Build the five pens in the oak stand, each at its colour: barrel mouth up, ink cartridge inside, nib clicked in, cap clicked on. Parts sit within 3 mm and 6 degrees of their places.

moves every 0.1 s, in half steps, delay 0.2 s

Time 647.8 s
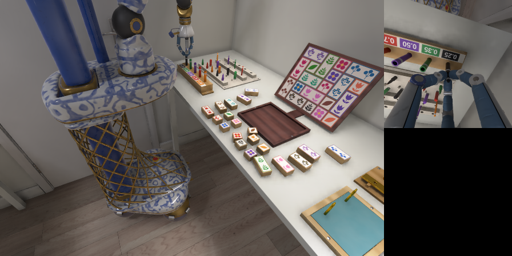C541 R489596521500600500481500598008t500489645i511505645m489506645e474468474

R567488497500506500500t500497501
R591498497500510500500i501501501
R603504497500512500500
R608508495500512500500
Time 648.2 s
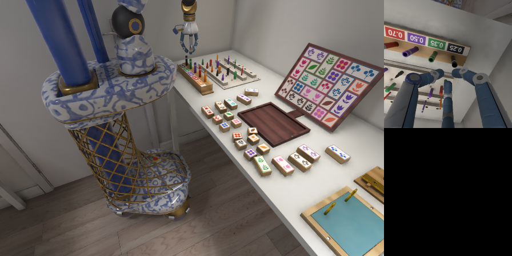C541 R499593520500600500484500599021t500482646i516509646m484509646e478469472

R610510495501512498500
R608512497501512498500
R608512497501512498500
R608514495501512498500
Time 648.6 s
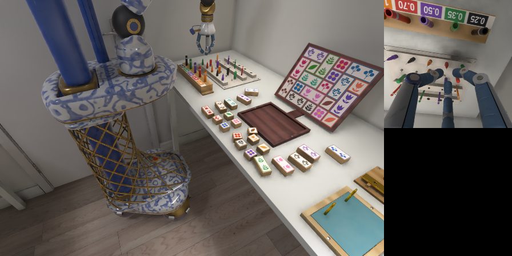C541 R522594520500600500493500600021t500481646i516509647m484509646e490476472

R606514494501512498500
R599514496501512498500
R592512497501510498500
R571510498501508498500
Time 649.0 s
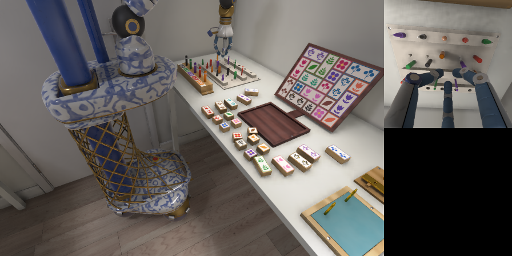C541 R544597519500600500502500600021t500481646i516509647m484509646e501486473

R549506499501506498500
R524502498
R509500499
hold
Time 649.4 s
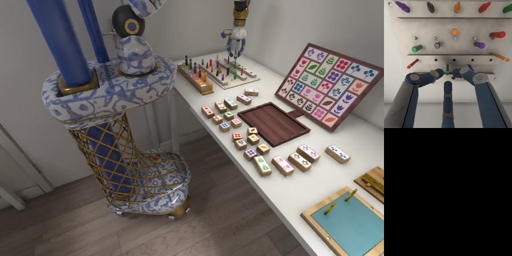C541 R558599518500600500507500600021t500481646i516509647m484509646e506493473

hold
R497508503t500502500i498499500m501499500
R496518505t500506498i492495496m507496497
R499530504t500501500i499499500m501499500
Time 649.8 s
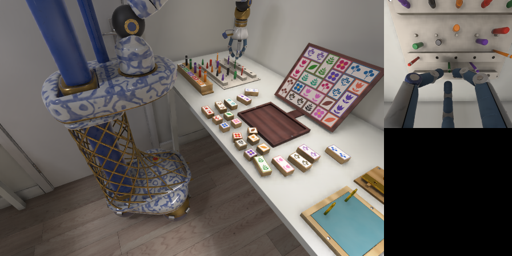C541 R558600518500600500507500600021t500482647i516509647m484509646e506493473

R500534500t500507497i491495495m508495496
R500528500t500498501i503502502m498501502
R500518500
R500508500
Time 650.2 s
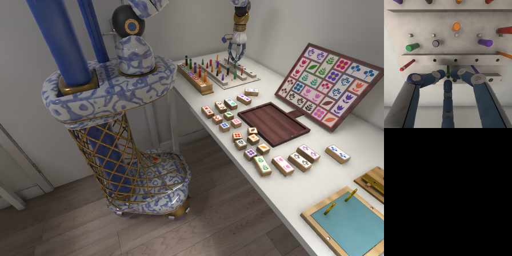C541 R558606519500600500507500600008t500487645i510505644m489506644e508497475

hold
hold
hold
hold
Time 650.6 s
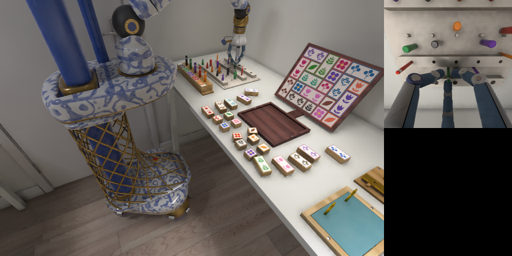C541 R558607519500600500507500600017t500483646i514508647m486508647e508497475

Rt500502500i497499500m503499500
Rt500505500i495498500m505498500
Ri495497500
Rt500503500i498499500m502499500
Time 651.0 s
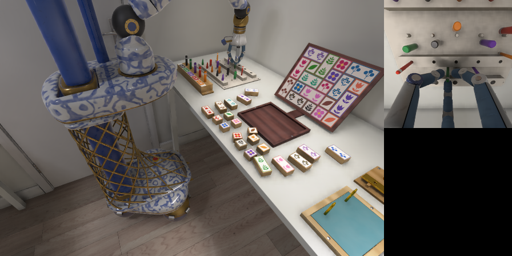C541 R558607519500600500507500600014t500485646i513508647m487507647e508497475

Rt500510495i487492492m513492492
Rt500501500i499499500m501499500
R500496500t500507497i490494495m509494495
R500482500t500513492i482490488m518490488
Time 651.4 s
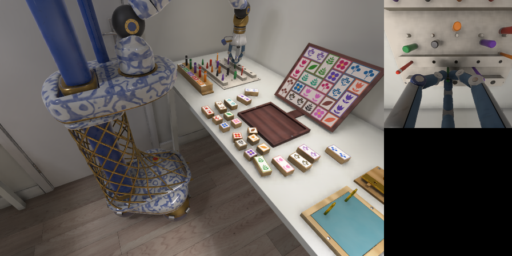C541 R558607519500600500507500600003t500490645i508505645m492505645e508497475

R498468499t500519488i476486481m524486481
R486458497t500516490i480489485m520489485
R472456496t500513492i482489487m518490487
R443454492
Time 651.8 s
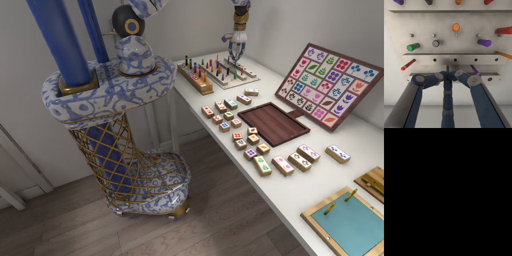C541 R557603519500600500507500600001t500491645i507504645m493504645e507495474

R419454488t500514492m519490487
R401456485i481489486m520489486
R395458485t500515491i480488485m520489485
R391460484
